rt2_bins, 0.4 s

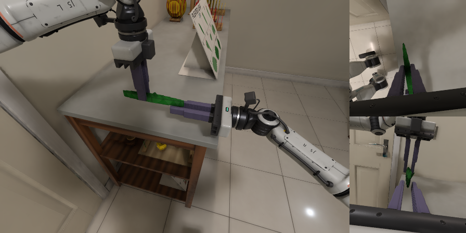R 500 72 85, 9 100 -1, 100 -9 0, 21. L 509 172 115, 0 0 -100, 100 -9 0, 17. Base. Head 10 46. Camera 150 14 406, 69 12 -72, 17 -99 0

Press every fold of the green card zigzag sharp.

0 126 118 128 128 128 128 214 128 128 128 128 128 128 255 128 128 128 128 128
